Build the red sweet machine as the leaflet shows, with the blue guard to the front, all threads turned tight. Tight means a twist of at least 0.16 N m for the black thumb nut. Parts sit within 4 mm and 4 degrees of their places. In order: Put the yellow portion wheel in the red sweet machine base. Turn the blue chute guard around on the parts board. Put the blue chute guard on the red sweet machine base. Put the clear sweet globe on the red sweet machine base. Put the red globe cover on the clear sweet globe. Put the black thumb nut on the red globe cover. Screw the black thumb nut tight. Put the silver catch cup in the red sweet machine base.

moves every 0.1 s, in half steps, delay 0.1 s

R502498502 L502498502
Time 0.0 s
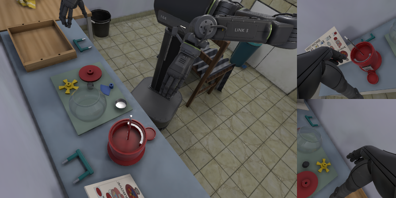C552 R443607424500600500447500415081t513490603i518589604m503590605r489590602l476588586e458541516 L537609351500600500553500585081t513510603i518411604m503410605r489410602l476412586e626561377

R502494502 L502494502
R502480502e499482496 L502480502e498482498
R502460502e500464498 L502462502e498464498
R502444502e500450498 L500444502e498448500
R502436502e502446500 L502438502e498446500
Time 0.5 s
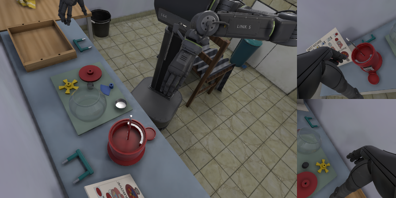C552 R443603424500600500447500415081t513490603i518589604m503590605r489590602l476588586e458538517 L537604351500600500553500585081t513510603i518411604m503410605r489410602l476412586e626559377

R500442502e500448498 L502442502e498448500
R500450502e499448496 L502450502e498450498
R500464502e497454494 L500464502e497456496
R502480502
hold
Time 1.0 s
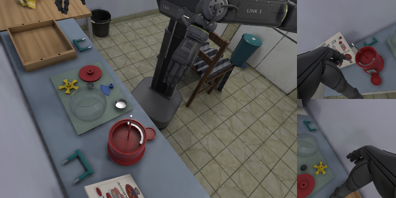C552 R443592424500600500447500415081t513490603i518589604m503590605r489590602l476588586e458527517 L537594351500600500553500585081t513510603i518411604m503410605r489410602l476412586e626548378

hold
hold
B501502499
B503507496
B506515492
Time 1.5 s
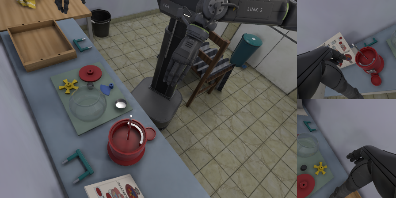C552 R443592424500600500447500415081t513490603i518589604m503590605r489590602l476588586e458526516 L537593351500600500553500585081t513510603i518411604m503410605r489410602l476412586e626546377

B510524487
B513532483
B517540479
B520546475
B522552471
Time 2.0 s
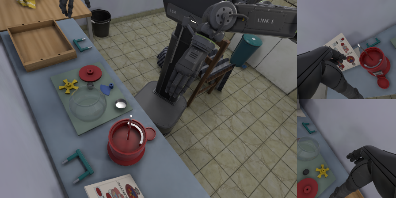C552 R450592417500600500441500419081t513490603i518589604m503590605r489590602l476588586e469525509 L538594339500600500558500581081t513510603i518411604m503410605r489410602l476412586e628547362

B524556469
B526560467
B527562466
B527563466
B527563466
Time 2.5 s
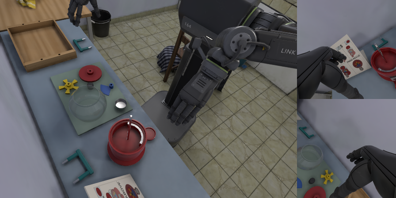C552 R460592403500600500432500427081t513490603i518589604m503590605r489590602l476588586e490526493 L539594314500600500568500573081t513510603i518411604m503410605r489410602l476412586e631546327

B527562466
B526560467
B524556469
B522551472
B520546475
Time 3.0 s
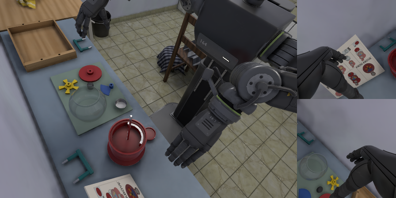C552 R470592387500600500423500436081t513490603i518589604m503590605r489590602l476588586e511526473 L537594289500600500577500564081t513510603i518411604m503410605r489410602l476412586e629546291

B517540479
B513532483
B510524487
B506516491
B503507496
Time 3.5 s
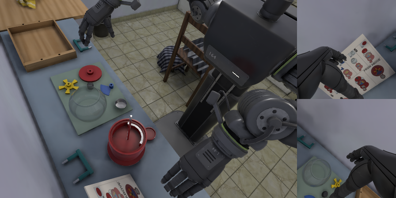C552 R474592378500600500419500441081t513490603i518589604m503590605r489590602l476588586e522526460 L534594276500600500581500559081t513510603i518411604m503410605r489410602l476412586e626546269

hold
hold
hold
hold
hold
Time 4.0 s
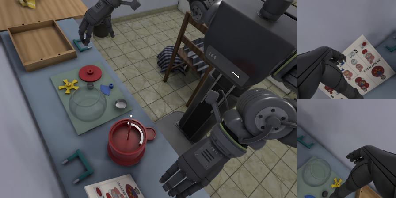C552 R474592378500600500419500441081t513490603i518589604m503590605r489590602l476588586e523526458 L534593276500600500581500559081t513510603i518411604m503410605r489410602l476412586e626546267

hold
Ri499500500m500489500r500496501
Ri497500500m500467492r500476499l501487505
Ri496500500m501452473r501449481l504461502
Ri496500500m502461461r502450459l506447481
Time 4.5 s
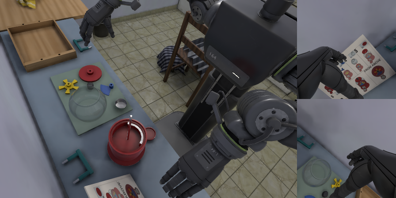C552 R474592378500600500419500441075t513490603i516589604m503566602r489574603l477580589e523526458 L534594276500600500581500559081t513510603i518411604m503410605r489410602l476412586e626546267

Rm502480466r503471456l505460461
Rm501495482r502493472
Rl501499483
Rr500501497
R501498504l501500498
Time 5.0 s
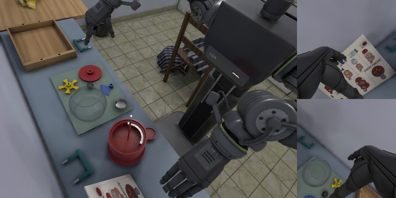C552 R474592378500600500419500441060t513489603i513588604m505537563r492533556l482532553e523526458 L534594276500600500581500559081t513510603i518411604m503410605r489410602l476412586e626546267

R490494514498504500500l500500498
R466486535492512501500e504512524
R437478568486520502500e510526545
R409474606478530502500e516544568
R389484642472538501500l500501499e519566584
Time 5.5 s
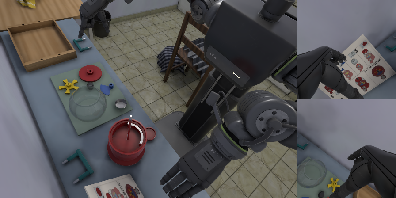C552 R467590385499600495415497448060t513489603i513588604m505537563r492534555l482532551e523528462 L534594275500600500581500559081t513510603i518411604m503410605r489410602l476412586e626546267

R382506670467542498500e518590590
R383540684464544494500
R394584676464540490500e503638573
R409628647465534486500e488652549
R424666599469524483500e473658521
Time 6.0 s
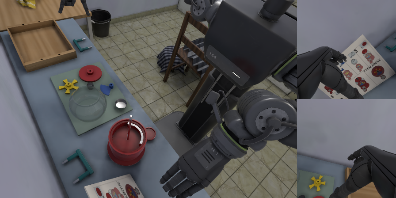C552 R442596419499595469403491476060t513489603i513588604m505537563r492534555l482533550e527548481 L534594276500600500581500559081t513510603i518411604m503410605r489410602l476412586e626546267

R438688542474512482500
R452692482483500483500e442650460
R464678433492490487500e433626433
R470648400499482492500e432596415
R475612383504478497500e430566405
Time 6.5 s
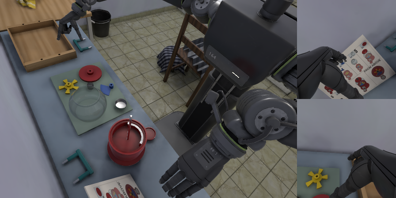C552 R430634422510588454402501481060t513489603i513588604m505537563r492534555l482533550e518580479 L534594276500600500581500559081t513510603i518411604m503410605r489410602l476412586e626546267

R477578384509476503500e436544404
R480548400509478506500e450526416
R486526423510482508500e462512434
R491512449e478506455
R497504474505494505500e485500474
